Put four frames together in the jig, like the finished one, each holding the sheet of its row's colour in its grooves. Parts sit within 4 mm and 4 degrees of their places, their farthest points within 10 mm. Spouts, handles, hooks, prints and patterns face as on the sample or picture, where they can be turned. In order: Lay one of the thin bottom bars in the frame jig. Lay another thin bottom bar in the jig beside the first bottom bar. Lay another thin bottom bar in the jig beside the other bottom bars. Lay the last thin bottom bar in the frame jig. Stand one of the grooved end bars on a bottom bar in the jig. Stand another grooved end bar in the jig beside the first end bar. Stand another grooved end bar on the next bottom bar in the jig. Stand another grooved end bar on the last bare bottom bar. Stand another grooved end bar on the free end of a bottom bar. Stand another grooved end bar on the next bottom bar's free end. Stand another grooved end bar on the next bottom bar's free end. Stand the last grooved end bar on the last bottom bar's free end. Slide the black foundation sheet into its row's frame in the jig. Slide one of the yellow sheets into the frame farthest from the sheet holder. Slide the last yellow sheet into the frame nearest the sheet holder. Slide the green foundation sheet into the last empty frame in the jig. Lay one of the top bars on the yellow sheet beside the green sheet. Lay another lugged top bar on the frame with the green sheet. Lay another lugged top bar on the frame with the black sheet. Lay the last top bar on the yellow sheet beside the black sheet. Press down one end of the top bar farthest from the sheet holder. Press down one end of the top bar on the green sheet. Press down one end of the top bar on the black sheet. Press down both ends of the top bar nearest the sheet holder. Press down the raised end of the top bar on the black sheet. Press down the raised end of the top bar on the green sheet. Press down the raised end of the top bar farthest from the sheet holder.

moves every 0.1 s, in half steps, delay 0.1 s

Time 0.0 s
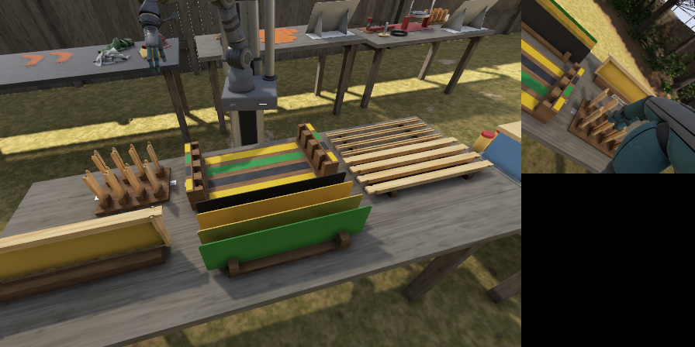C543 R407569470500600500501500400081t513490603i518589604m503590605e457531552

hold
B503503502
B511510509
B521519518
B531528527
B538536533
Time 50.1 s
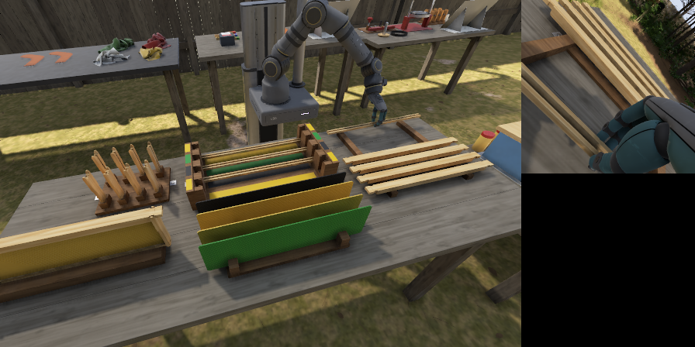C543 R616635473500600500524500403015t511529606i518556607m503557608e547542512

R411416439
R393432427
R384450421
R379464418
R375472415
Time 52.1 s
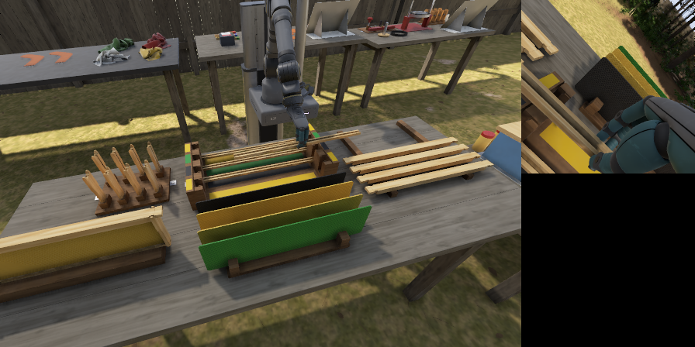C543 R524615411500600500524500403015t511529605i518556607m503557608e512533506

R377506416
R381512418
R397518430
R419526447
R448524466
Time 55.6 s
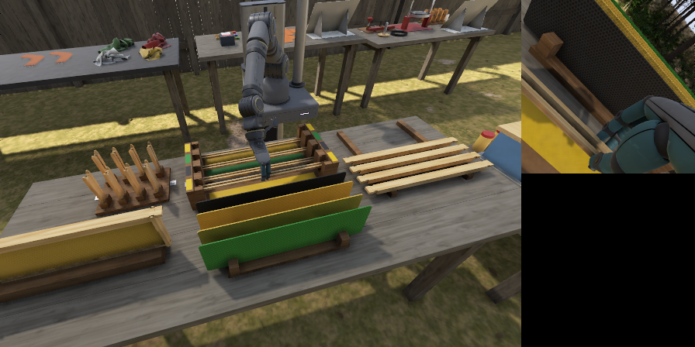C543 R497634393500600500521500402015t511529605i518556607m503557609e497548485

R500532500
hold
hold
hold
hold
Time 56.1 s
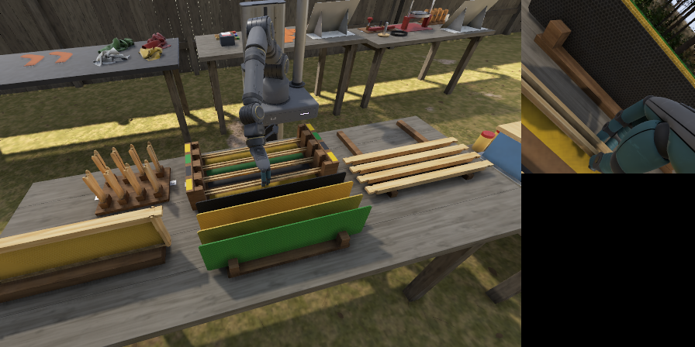C543 R497639393500600500521500402015t511529605i518556607m503557609e496550483

Rt500504499i500497499m500497499
Rt500501500i500499500m500499500
Rt500499500i500501500m500501500
Rt500499500i500502500m500502500
Rt500499500i500502500m500502500
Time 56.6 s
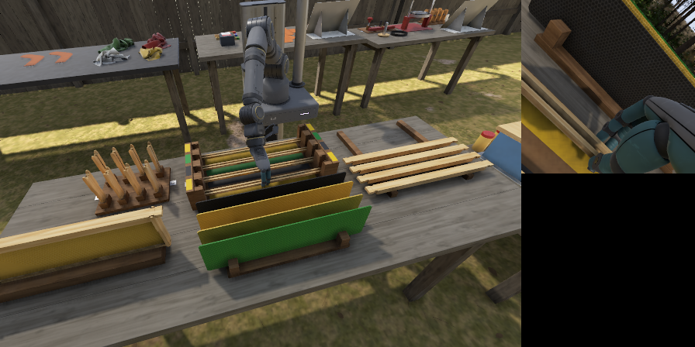C543 R497639393500600500521500402017t511527606i518557607m503558609e496550483

Rt500498500i500503500m500503500
Rt500494500i500505500m500504499
Rt501495499i500501499m500500498
Rt501497499i500497499m501497498
Rm501496498
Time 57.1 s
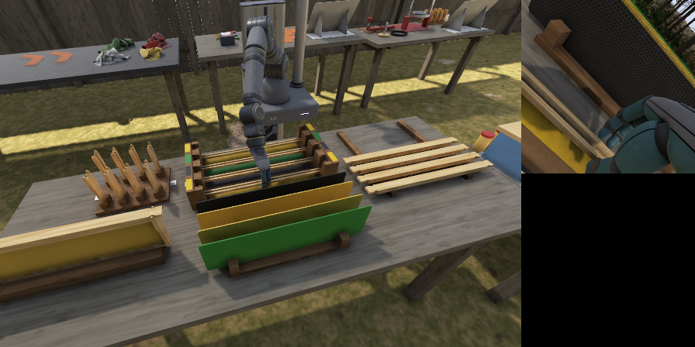C543 R497639393500600500521500402025t511523605i518560606m503560607e496550483

Ri500496499m500497498
Rm500498499
R500496500t501501500
R500478500m500499500
R498460500500502500500
R491442504500512500500
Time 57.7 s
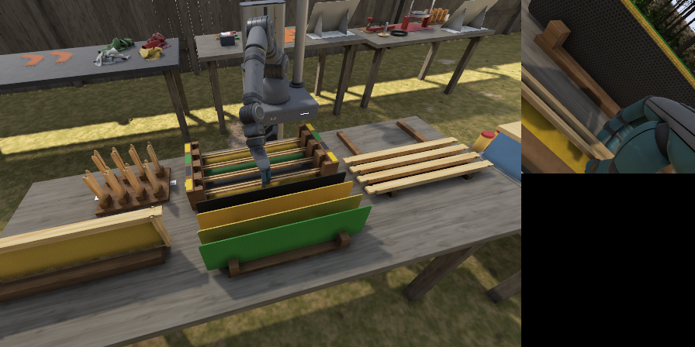C543 R497639393500600500521500402021t512523605i518556605m503556606e496550484

R482436508498524500500
R470438516498534502500
R458444522498542502500
R449450526497548503500
R443456526495550503500
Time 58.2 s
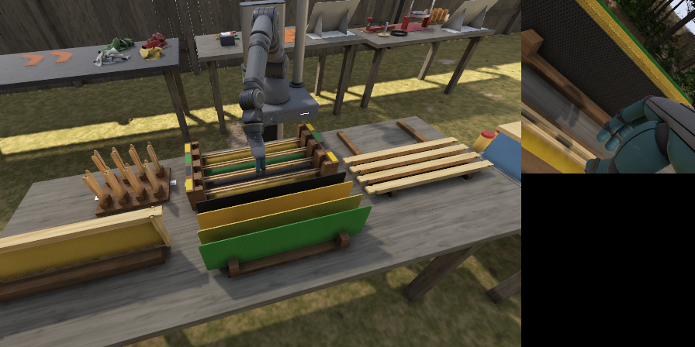C543 R493628395500600499506499400020t513523605i518556605m503556605e501544489

R440462530495550503500
R436466529495550503500
R436470531495550503500
R436472531497550503500
R435474533497550503500
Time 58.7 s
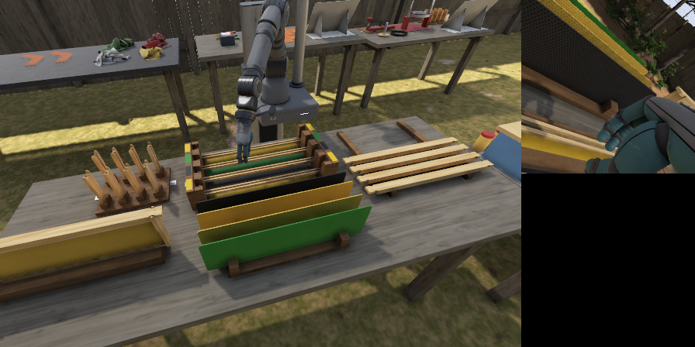C543 R481620400497600496472496404020t513523605i518556605m503556605e510539494

R433474532497550503500
R433476532495550503500
R434478530495550503500
R434478530495550503500
R434478530497550503500
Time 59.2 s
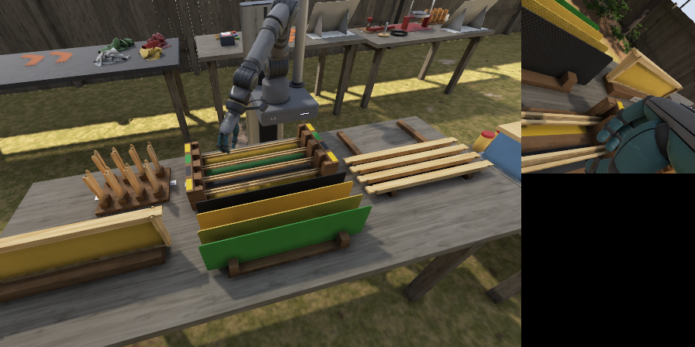C543 R468615407494600495442492419020t513523605i518556605m503556605e517539495

R433478532497550503500
R433478532497550503500
R433478532495550503500
R434478530495548503500
R434478530495550505500
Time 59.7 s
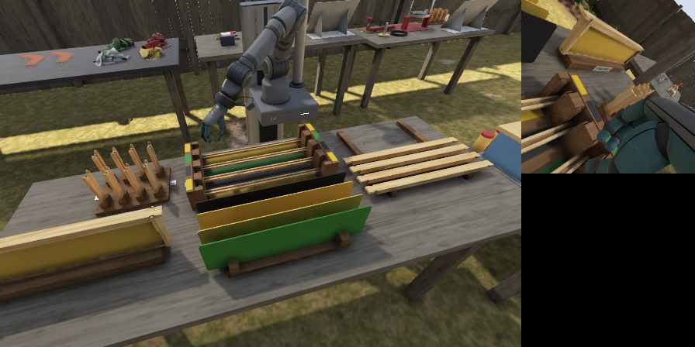C543 R455611413491599495418490444020t513523605i518556605m503556605e523541492

R434480530497548503500
R439482527497542503500
R445486525498534502500
R463492518500522502500
hold
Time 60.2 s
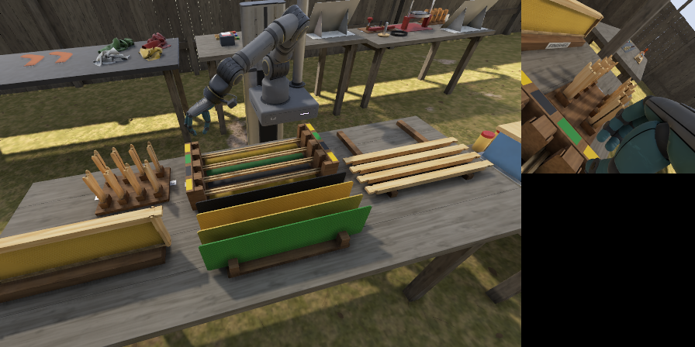C543 R442607419487599496405487471020t513523605i518556605m503556605e525546487

hold
hold
hold
hold
B502497500
B507488500
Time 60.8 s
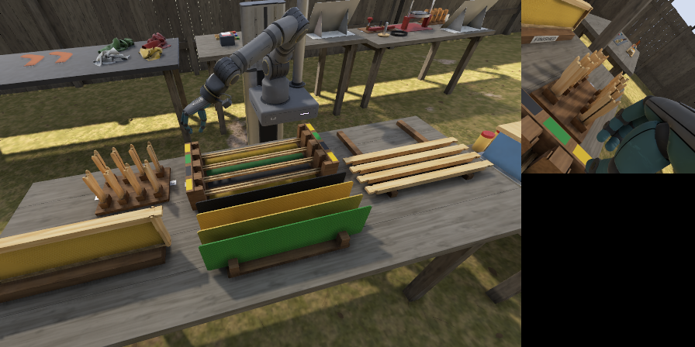C543 R440607421487599497404486476020t513523605i518556605m503556605e524547486

B515476500
B522464500
R495502495 B528455499
B532449499
B533448499
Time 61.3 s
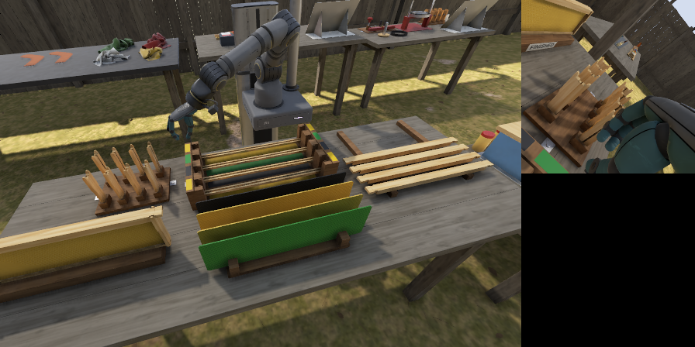C543 R428607409487599497404486476020t513523605i518556605m503556605e513547474

B531450500
B527456500
B522465500
B515476500
hold
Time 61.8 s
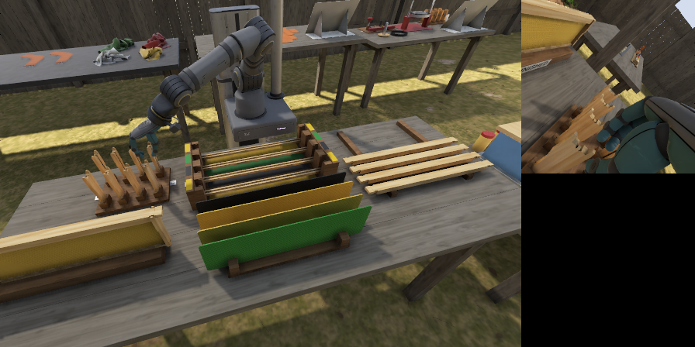C543 R408607388487599497404487476020t513523605i518556605m503556605e493547454

hold
hold
hold
hold
hold
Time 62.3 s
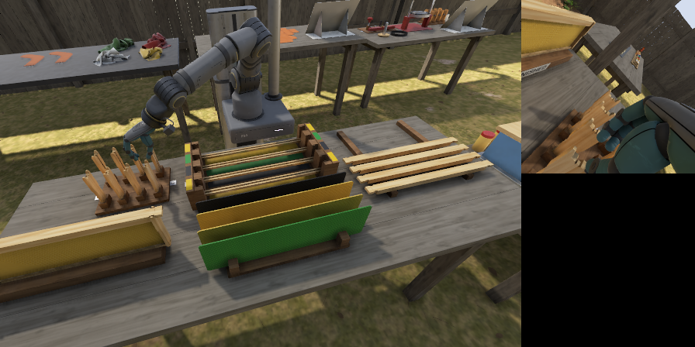C543 R406607387487599497404486476020t513523605i518556605m503556605e491547451

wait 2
Re515514489
Re525526481
Re532536474
Re532542474
hold
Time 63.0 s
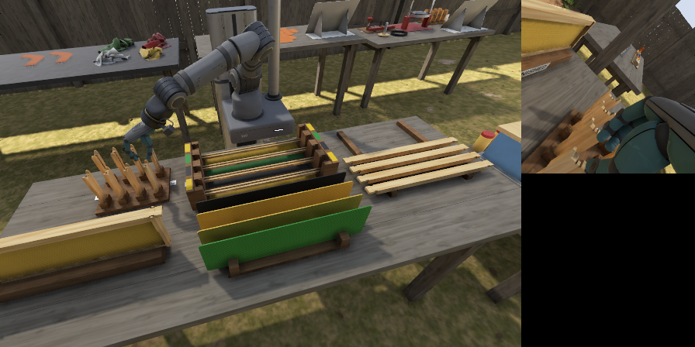C543 R406607387487599497404486476020t513523605i518556605m503556605e494550449

Re517524487
hold
hold
hold
hold
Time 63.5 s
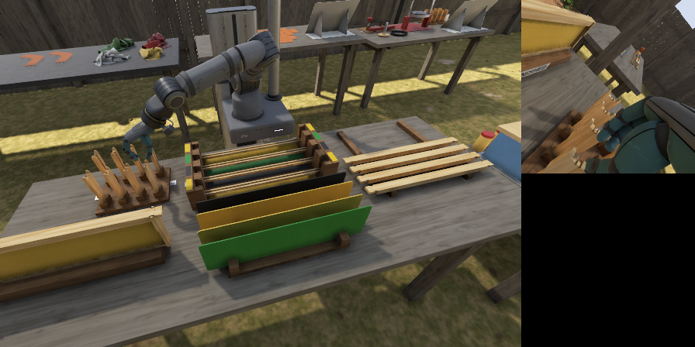C543 R406607387487599497404486476020t513523605i518556605m503556605e497555446

R498512500
R498526498
R498540498
R498546498
R498546500
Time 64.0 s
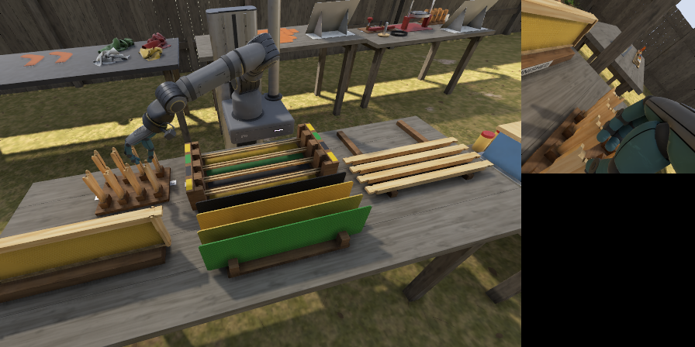C543 R406611386487599497404486476020t513523605i518556605m503556605e497556446

R498540500
R500528500
R500516500
hold
hold
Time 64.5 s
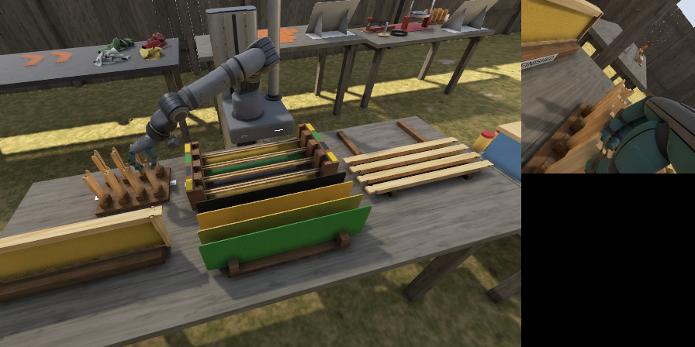C543 R406617386487599497404486476020t513523605i518556605m503556605e497558444

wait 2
Rt500506500i500497500m500496500
hold
Rt500506500i500497500
Rt501506499i500497500m500496500
Ri500497500
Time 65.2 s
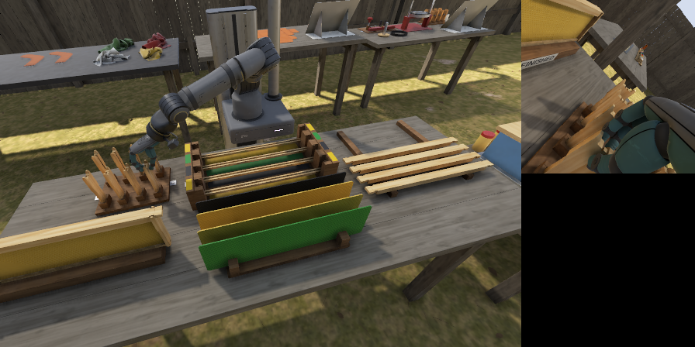C543 R406617386487599497404486476012t513528605i518553605m503552605e497558444

Rt500503500i500497500m500496500
Rt500505499i500497500m500496500
Rt500507499i500497500
Rt500509498i500497500m500496500
Rt500510498
Rt499510497i499497500m500495499
Rt498508498
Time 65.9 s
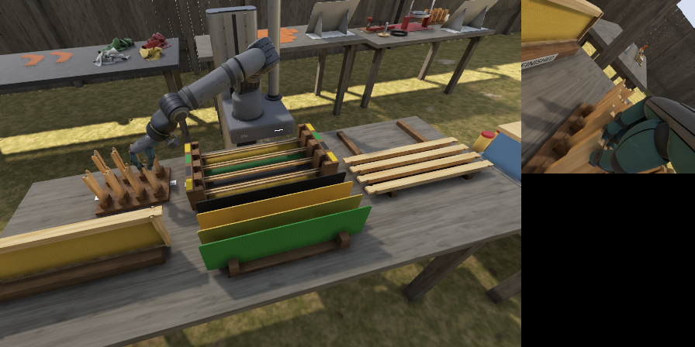C543 R406617386487599497404486476006t513532605i519551606m503550607e497558444

hold
hold
R500484500
R500464500
R506434501
R516410503
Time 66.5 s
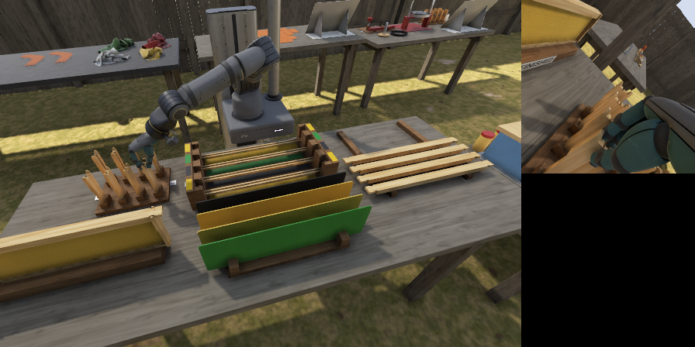C543 R406614386487599497404486476006t512532605i518551607m503550608e497557444

R546402512
R579408522
R611428535
R630450543e595490578
R639472547e602502584
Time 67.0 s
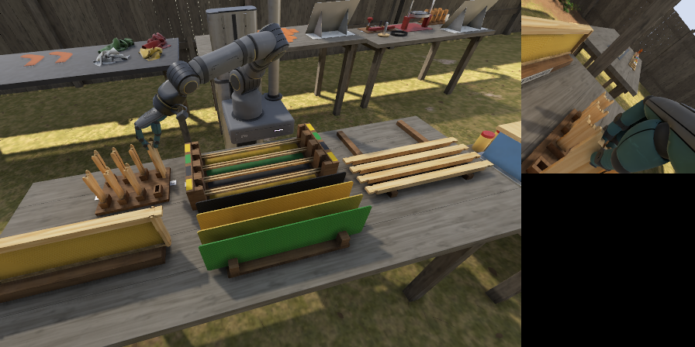C543 R419597390486599496404486476006t512532605i518551607m503550608e504551453

R643486550e601514590
R644494552e596522595
R643498556
R643498558
R640500560
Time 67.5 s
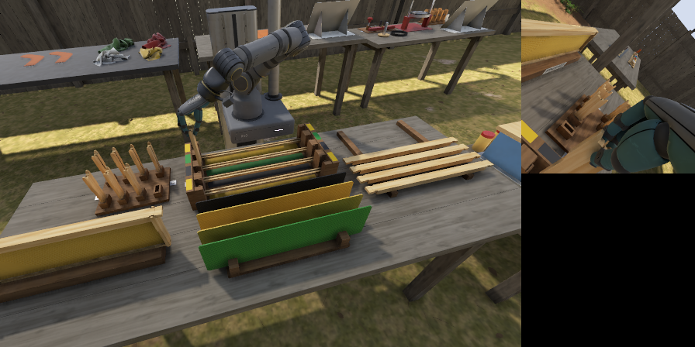C543 R447594400486599496404486476006t512532605i518551607m503550608e524553471

R640500562
R640500564
R639500567
R636500569
R636500571
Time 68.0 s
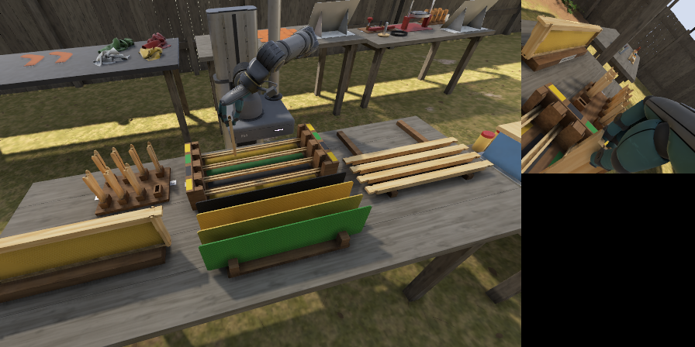C543 R475594412486599496404486476006t512532605i518551607m503550608e536562492

R634500572
R633500574
R630500578
R630500580
R629500582
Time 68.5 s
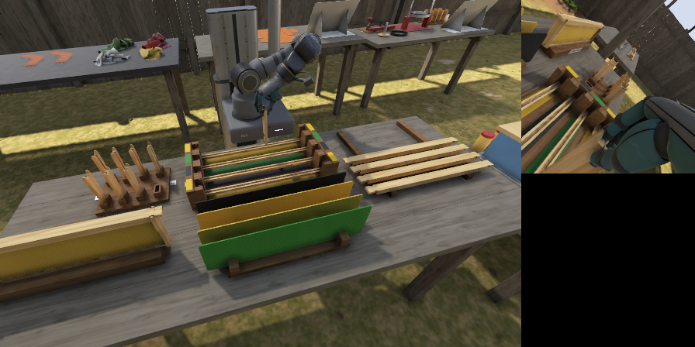C543 R501594427486599496404486476006t512532605i518551607m503550608e538571511

R629500584
R627500585
R621502584
R613502582e496538528
R593504570e502546517
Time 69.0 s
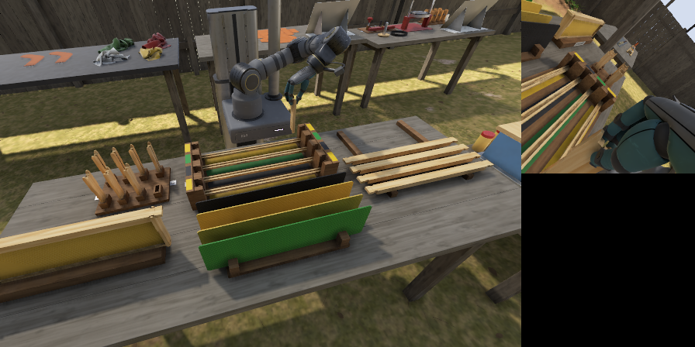C543 R526594444486599496404486476006t512532605i518551607m503550608e536578524

R572504553e505538507
R544504532e503524503
hold
hold
hold
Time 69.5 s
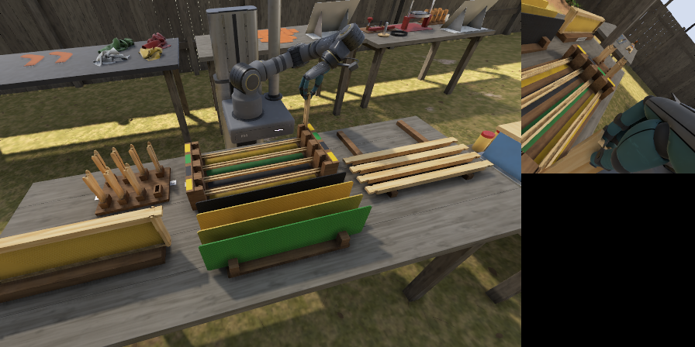C543 R538595452486599496404486476006t512532605i518551607m503550608e536584526

hold
hold
hold
R497500495
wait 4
R502502498499492504500e502518502
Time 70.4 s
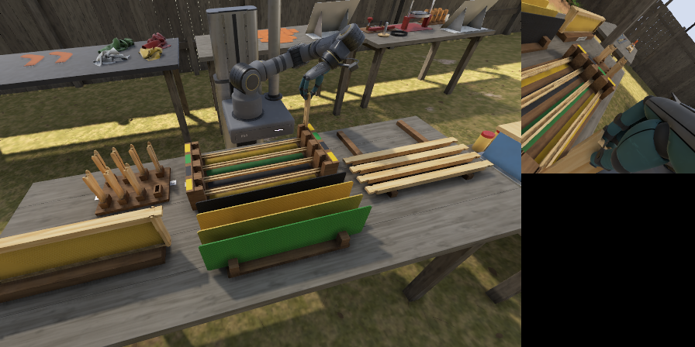C543 R538595452487599497404486476006t512532605i518551607m503550608e536584526

R505508497501486506500e503536503
R504518499501486506500e503546505
R502526498e504546501
R500536498e504550499
R500544498500498500500
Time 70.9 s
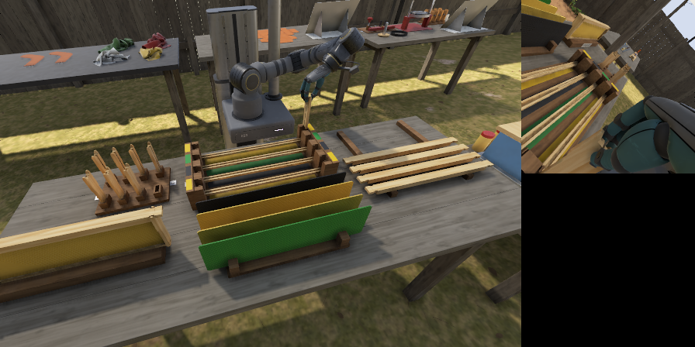C543 R539598452484599496406483470006t512532605i518551607m503550608e536590526

R498552498e500552498
R498556498e498552500
R498556498e496556499
R498548498e497546497
R498534498
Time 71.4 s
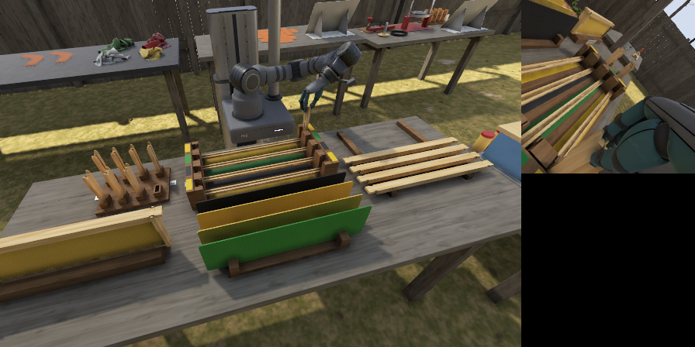C543 R539608452484599496406483469006t512532605i518551607m503550608e536600526

hold
hold
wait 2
Rt499500499i500498499m500497499
Rt501500500i500499500m500499500
Rt500499500i500501500m500501500
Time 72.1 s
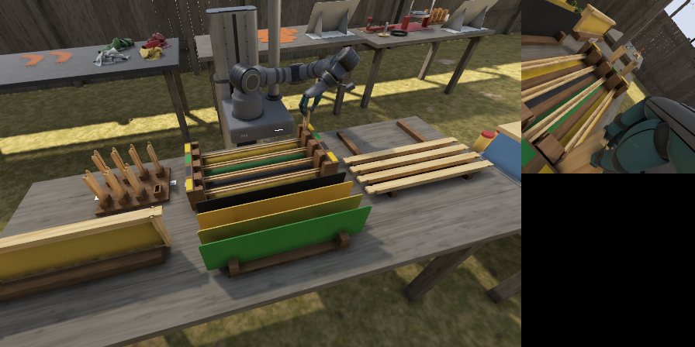C543 R539611452484599496406483469006t511531605i518551607m503550608e536604526

R498496498t500499500i500502500m500502500
R498478500t500499500i500503500m500503500
R495456497t500498500i500504500m500503500e504464501
R484432488t500493499i500506499m500506498e506428501
R465418472t501492499i500504499m501505498e502402502
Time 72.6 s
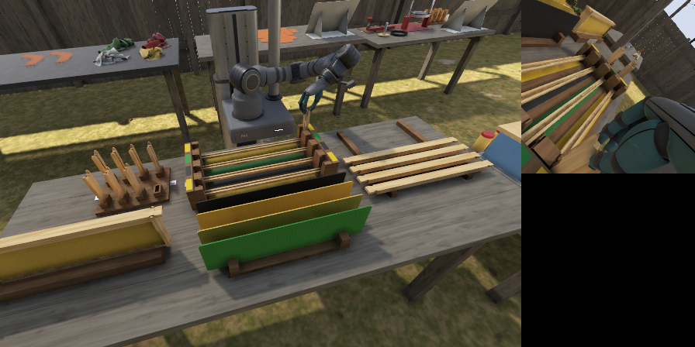C543 R538608452484599496406483469012t511529606i518555607m503553608e536602526

R436430449t501494499i500501499m501503498e498396498
R407454428500502500500e501414484
R388480416m500499500e509446469
R378494412i500499500m500499500e513462458
R374502411e517474451
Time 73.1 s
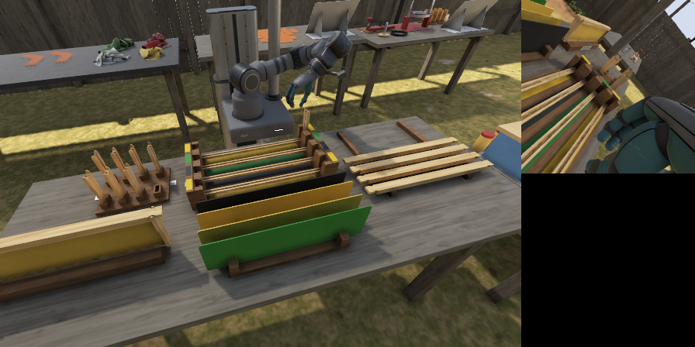C543 R524597441484599496406484470021t512523604i518557606m503556606e537585524

R371506414498502500500
R369508416
R369510418
R366510419
R365510423500502500500
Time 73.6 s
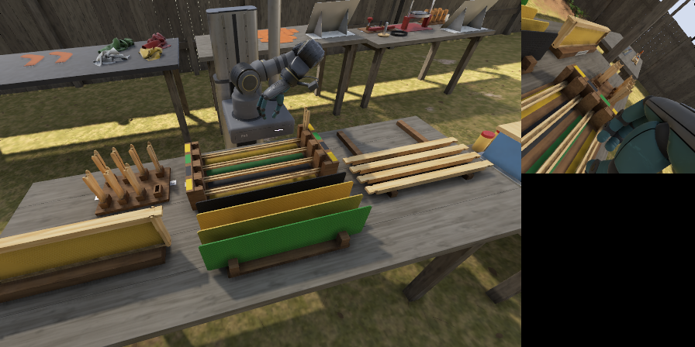C543 R499598424485599496405485471021t512523604i518556606m503556606e540578512

R365510425
R363512427
R362512429498502500500
R359512432
R359512434
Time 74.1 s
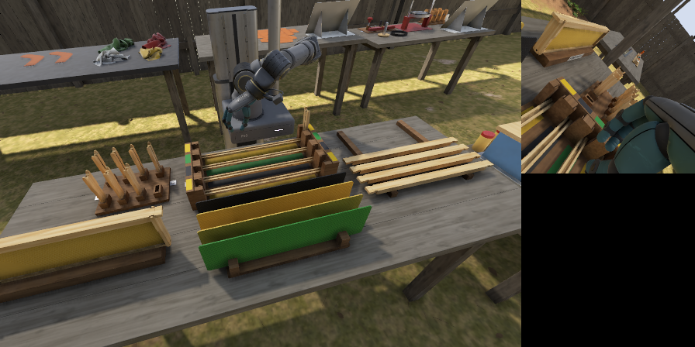C543 R473600410485599497405485472021t512523604i518556606m503556606e539569493

R358512438e452462385
R358510440498502500500
R355510441
R355510443
R354512447
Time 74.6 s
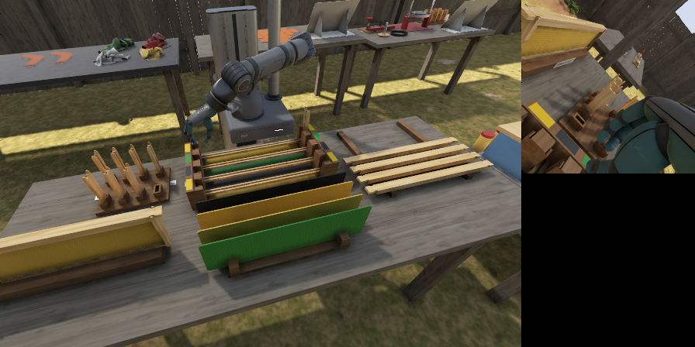C543 R446603398486599497405486474021t512523604i518556606m503556606e529561470

R354512449498502500500
R353512451
R352512455
R352512457e386508422
R355512462
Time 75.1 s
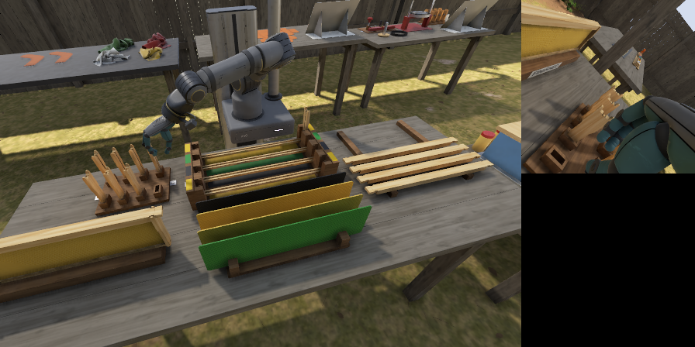C543 R417605388487599497404486475021t512523604i518556606m503556606e510557451

R362512465498502500500
R387514473
R418516480
R451514489
hold
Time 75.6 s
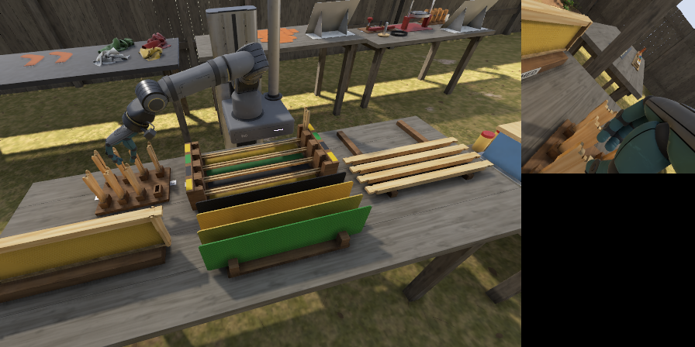C543 R394607383487599497404487476021t512523604i518556606m503556606e489560440

hold
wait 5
R502500500
hold
hold
hold
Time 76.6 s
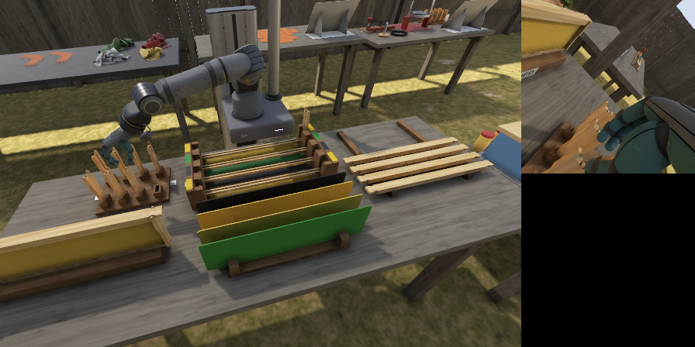C543 R393608382487599496404486476021t512523604i518556606m503556606e487561439

R500510500
R500520502
R500534502
R498538500
R500540500
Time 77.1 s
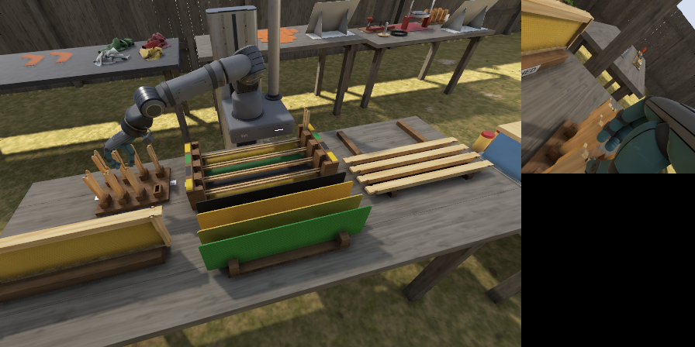C543 R393611383487599496404486476021t512523604i518556606m503556606e487561439

R500536500
R500524500
hold
hold
hold
